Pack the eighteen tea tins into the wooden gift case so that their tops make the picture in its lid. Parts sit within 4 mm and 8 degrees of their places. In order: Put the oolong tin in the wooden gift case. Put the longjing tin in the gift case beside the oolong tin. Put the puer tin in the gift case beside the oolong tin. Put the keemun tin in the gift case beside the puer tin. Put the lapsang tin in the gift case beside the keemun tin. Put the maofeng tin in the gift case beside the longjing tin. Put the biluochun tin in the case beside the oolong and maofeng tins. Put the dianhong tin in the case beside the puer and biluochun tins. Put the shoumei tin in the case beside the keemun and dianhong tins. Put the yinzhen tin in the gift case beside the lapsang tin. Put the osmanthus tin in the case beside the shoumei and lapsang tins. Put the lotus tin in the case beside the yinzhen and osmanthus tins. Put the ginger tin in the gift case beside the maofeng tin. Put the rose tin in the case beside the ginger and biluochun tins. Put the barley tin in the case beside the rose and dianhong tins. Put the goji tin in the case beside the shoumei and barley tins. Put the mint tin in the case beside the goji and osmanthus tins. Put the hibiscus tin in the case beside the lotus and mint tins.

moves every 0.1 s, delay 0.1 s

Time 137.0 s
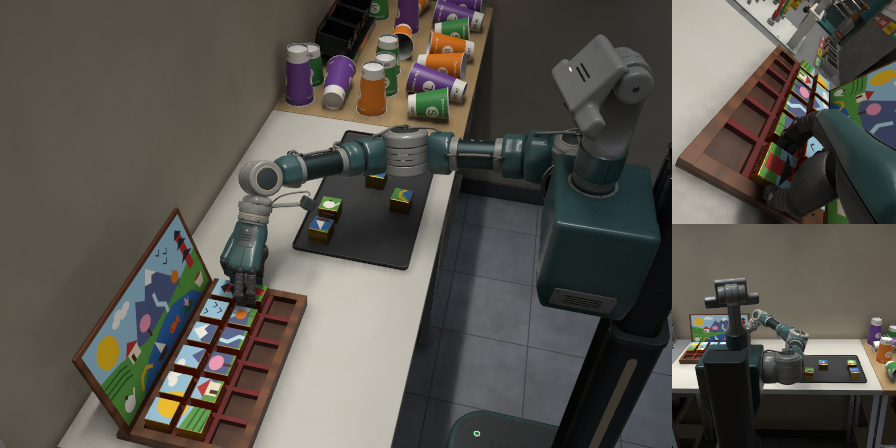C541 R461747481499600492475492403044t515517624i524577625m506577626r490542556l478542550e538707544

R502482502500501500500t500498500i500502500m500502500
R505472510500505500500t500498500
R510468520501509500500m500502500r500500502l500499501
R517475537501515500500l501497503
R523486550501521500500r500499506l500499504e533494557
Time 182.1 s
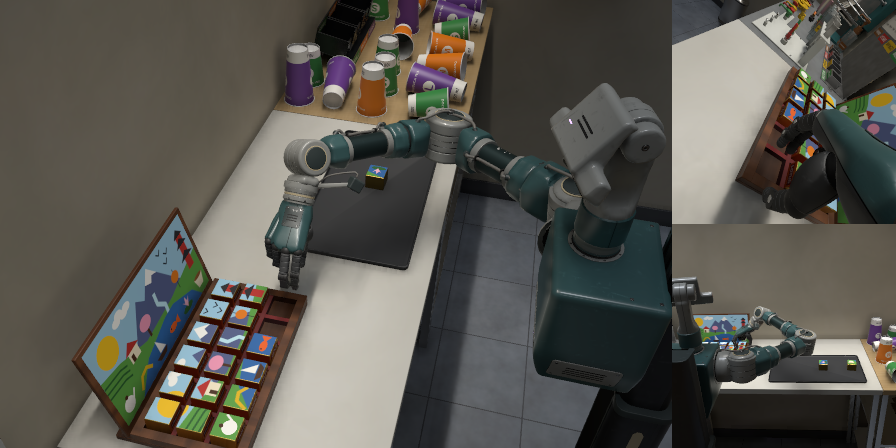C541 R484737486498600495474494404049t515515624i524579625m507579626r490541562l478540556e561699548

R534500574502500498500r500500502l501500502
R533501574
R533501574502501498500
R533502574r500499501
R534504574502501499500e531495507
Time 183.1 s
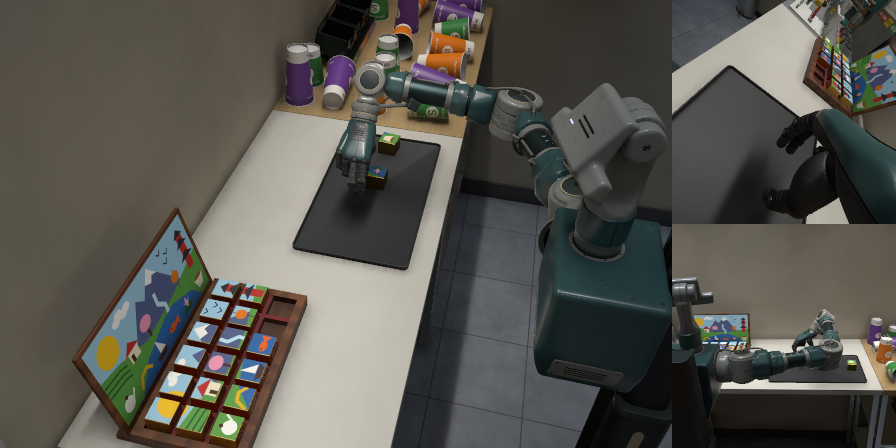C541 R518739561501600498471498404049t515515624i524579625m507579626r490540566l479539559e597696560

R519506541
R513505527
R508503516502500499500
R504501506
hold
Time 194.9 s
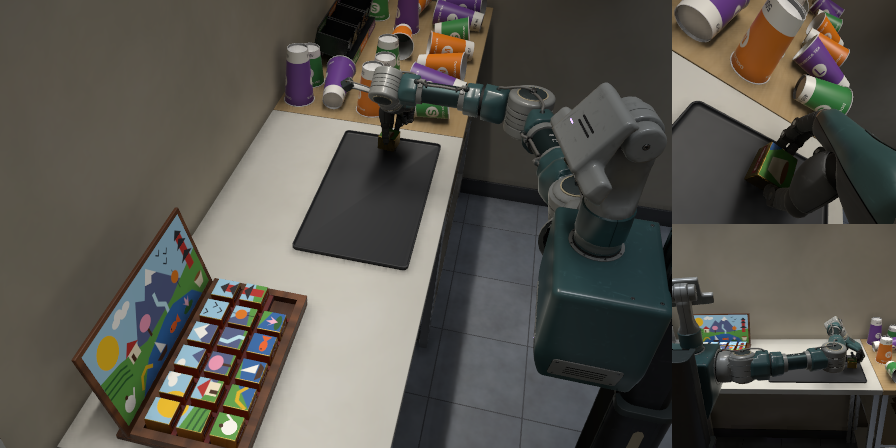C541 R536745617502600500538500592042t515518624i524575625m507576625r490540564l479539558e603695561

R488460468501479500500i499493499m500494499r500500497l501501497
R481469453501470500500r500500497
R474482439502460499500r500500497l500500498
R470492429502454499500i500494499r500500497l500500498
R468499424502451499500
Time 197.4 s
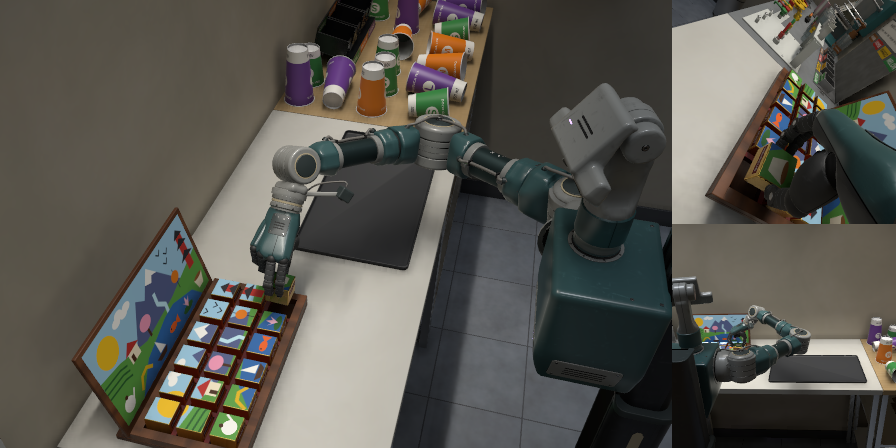C541 R475735476492600495475493403041t515518624i524575625m507575625r490542556l478541551e553700542

R501499499500500500500
hold
R500504499500500501500
R500513499501501503500
R501519500501501504500
R502518500501501503500
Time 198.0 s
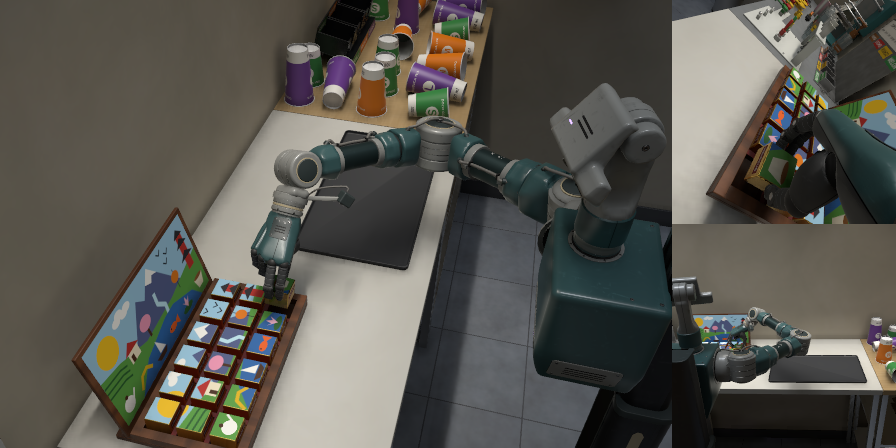C541 R475739476489599495475493404041t515518624i524575625m507575625r490542556l478541551e553701542

R503514500
R504509500
R504506501
R502503500500500499500
R500503499499500498500
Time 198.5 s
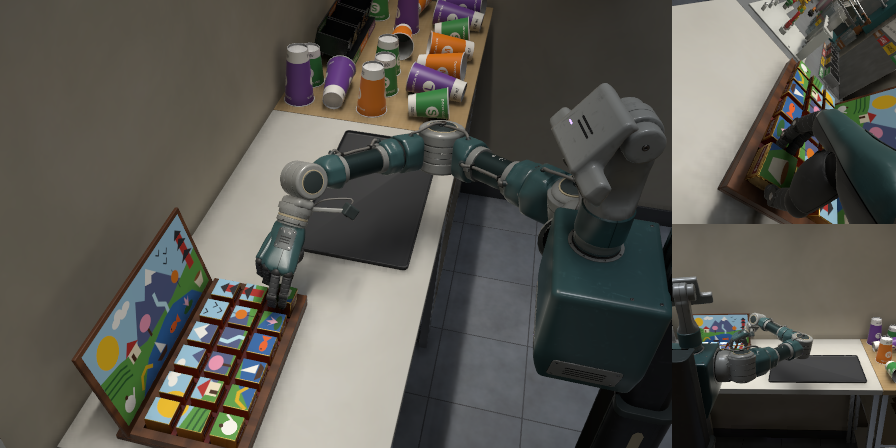C541 R477745477488599495474492404041t515518624i524575625m507575625r490542556l478541551e556705543

R498505499499500495500
R498505499499499495500
R499503499
R500500499500500499500
R501499499
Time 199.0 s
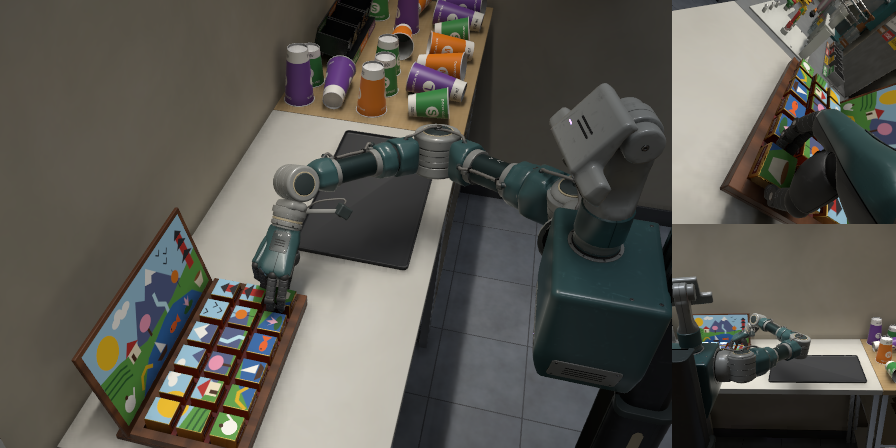C541 R476747477493600494475492403041t515518624i524575625m507575625r490542556l478541551e553706541

Rt502511499r500501500
Rt501508499i499495499m500496499
R500501499500500499500t500503500i500498500m500499500
R500503499500500498500t500499500i500501500m500501500r500499500
R500502500500500498500t500499500i500501500m500501500
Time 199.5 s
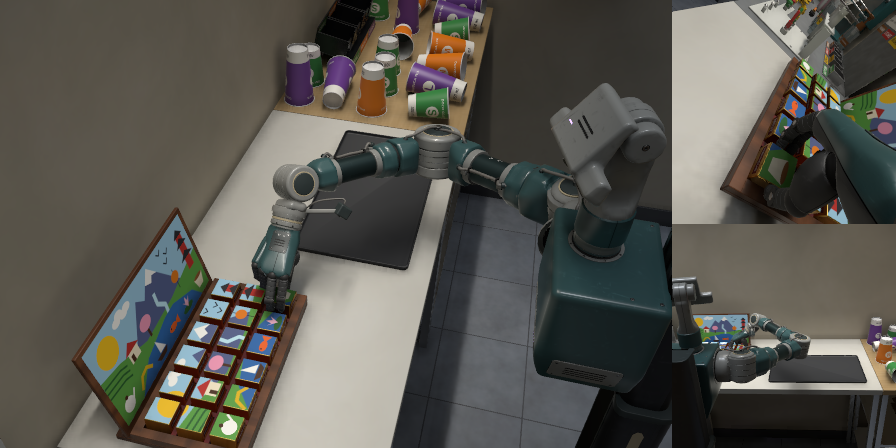C541 R476747477494600494474493404043t515517624i524575625m507576625r490543556l478541551e553706541

R500499501t500498500i500502500m500502500
R501490501t500498500i500502500m500502500
R502480500500500500500t500498500i500502500m500502500
R505468497501500499500e497483501
R507462495502500498500r500499502l500499501e497479501
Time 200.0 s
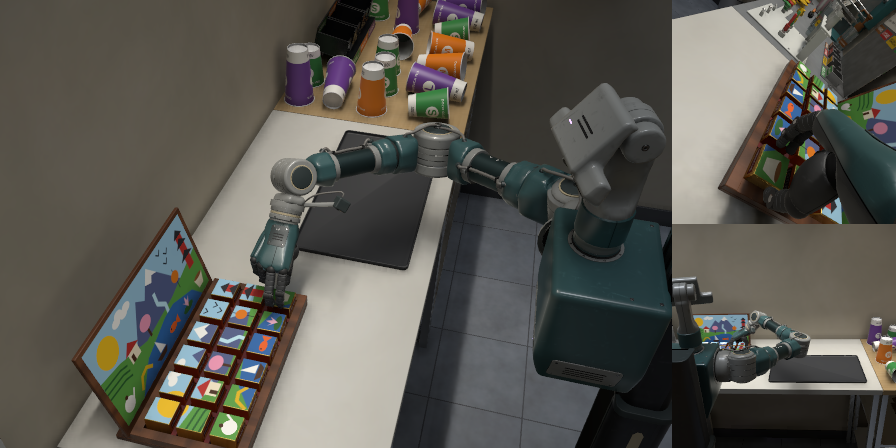C541 R476741477496600494474493404049t515515624i524579625m507579625r490542556l478541551e553703541

R510465495504500498500r500499504l501497503e496479500
R511475495504500498500l501498505e498485500
R509487496504500498500r500499506
R506494497502500498500
Rr500500504l500500502
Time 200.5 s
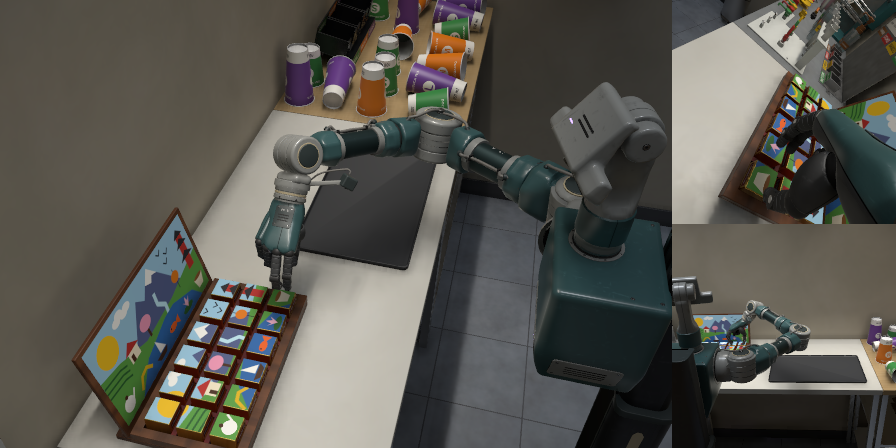C541 R480730476499600500474500403049t515515624i524579625m507579625r490540562l479539556e552696542

Rr500500502
Rr500500502l500500502
hold
Rl500500502
R503495498500502500500t500494500i500506500m499505500
R506486497500506500500t500489500i500511500m499511500
R511473496500514500500t500484500i500515500m500515500
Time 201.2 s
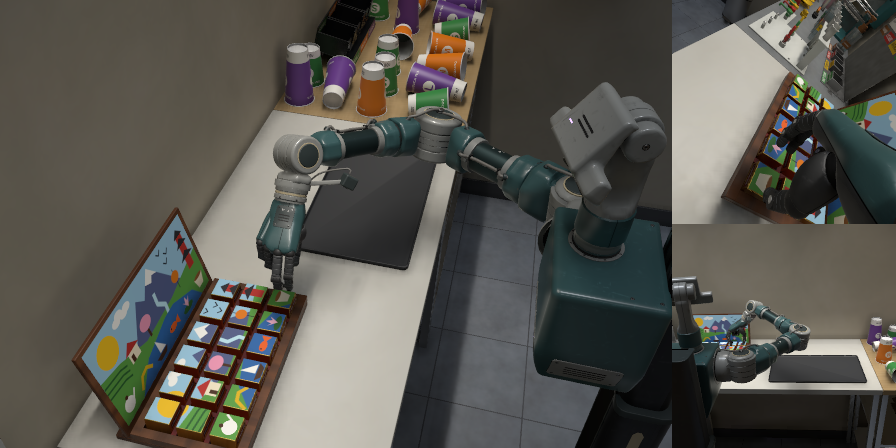C541 R481729476500600500473500404051t515514624i524580625m507580625r490540566l478539560e552695542

R518461494500523500500t501483500i500517500m500517500
R525458492500530500500t501484499i500516499m500517500
R529462491499535500500e525471515
R528475491499535500500t500495499
R523487492499530499500
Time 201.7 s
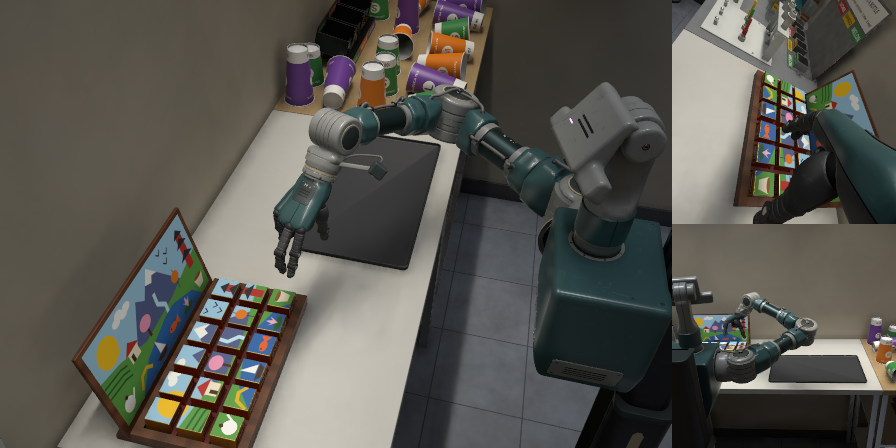C541 R490713474500600500437500422096t515490624i524605624m506605626r490540566l478539560e560685548

R516496493499522499500
R510500495499515499500
R507500497500508500500
R504500498500503500500
hold
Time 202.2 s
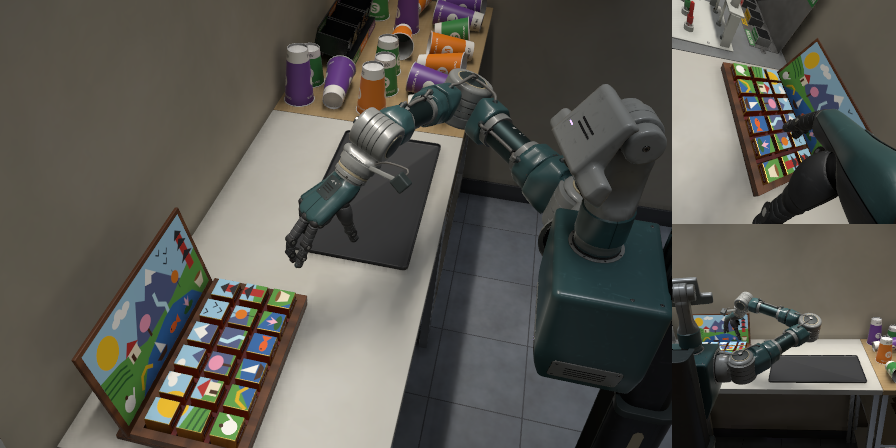C541 R497710472500600500414500450096t515488623i524606624m506606625r490540566l478539560e565679549

hold
hold
hold
hold
hold
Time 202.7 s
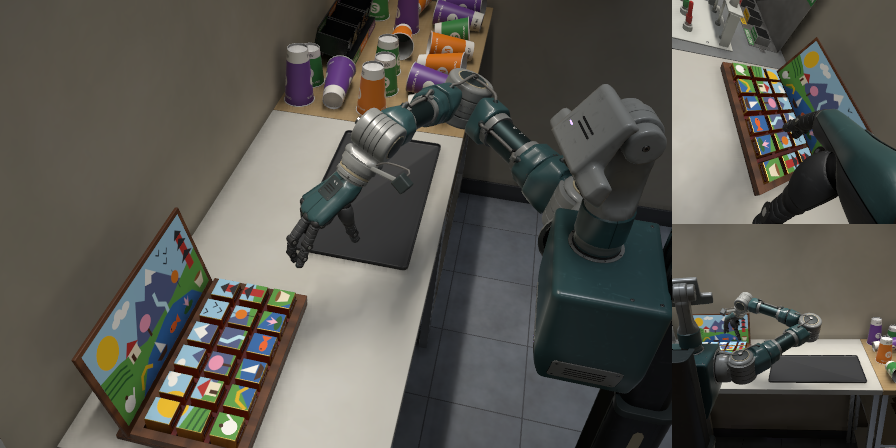C541 R497710472500600500413500450096t515488623i524606624m506606625r490540566l478539560e565679550

hold
hold
hold
hold
hold
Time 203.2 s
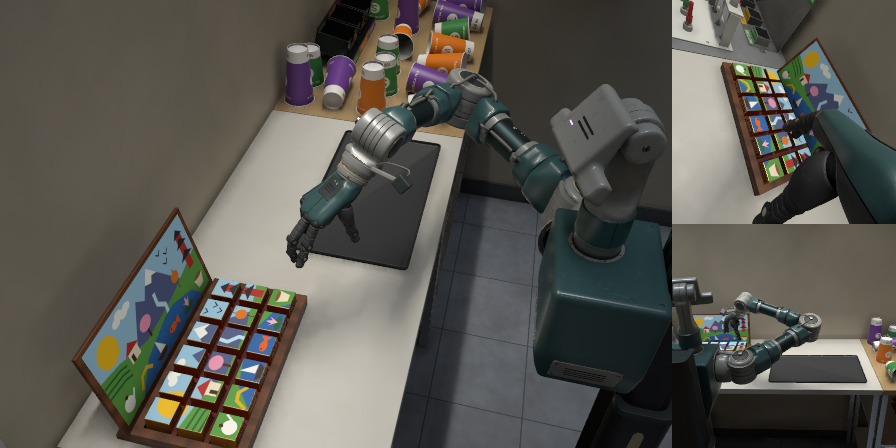C541 R497710472500600500413500450096t515488623i524606624m506606625r490540566l478539560e565679550

done
